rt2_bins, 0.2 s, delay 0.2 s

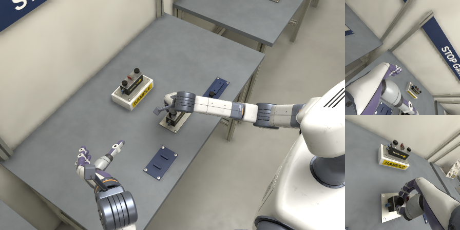R 605 -228 84, 0 -1 -100, 81 -58 0, 25, tips 14 26 124, 23 67 125, 6 66 125, -10 43 56, -22 42 50. L 554 182 442, 40 -88 -25, -79 -47 39, 96, tips 15 12 123, 21 -106 124, 4 -106 125, -13 -107 122, -28 -104 102. Camera 168 422 1175, 32 -48 -82, -84 -55 0

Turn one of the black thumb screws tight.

0 128 127 128 128 127 212 184 128 128 128 129 128 128 128 129 128 128 128 131 128 127 131 128 128 128 128 128 128 0 128 128 128 128 128 128 128 128 128 128 128 128 128 128 128
